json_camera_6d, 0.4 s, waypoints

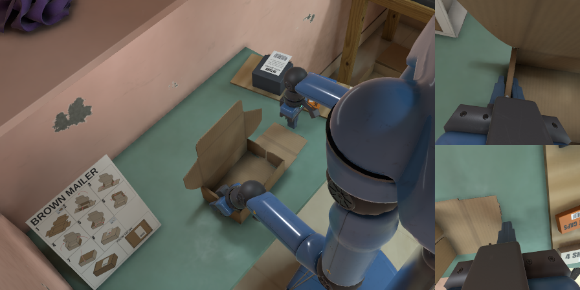R 262 -74 1456, 10 57 81, 62 -67 40, 0. L -2 184 1305, -42 23 88, 64 -61 47, 17. Base. Camera 1195, -10 -58 -81
{"right": {"position": [0.262, -0.074, 1.456], "rotation": [-0.778, -0.466, 0.421, 0.620, -0.674, 0.401], "gripper": 0.000}, "left": {"position": [-0.002, 0.184, 1.305], "rotation": [-0.644, -0.758, -0.107, 0.639, -0.609, 0.471], "gripper": 0.017}, "base": [0.000, 0.000, 0.000]}

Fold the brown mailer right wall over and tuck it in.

{"right": {"position": [0.266, -0.064, 1.469], "rotation": [-0.765, -0.477, 0.432, 0.632, -0.683, 0.366], "gripper": 0.002}, "left": {"position": [-0.004, 0.191, 1.313], "rotation": [-0.637, -0.759, -0.136, 0.615, -0.606, 0.504], "gripper": 0.014}, "base": [0.000, 0.000, 0.000]}
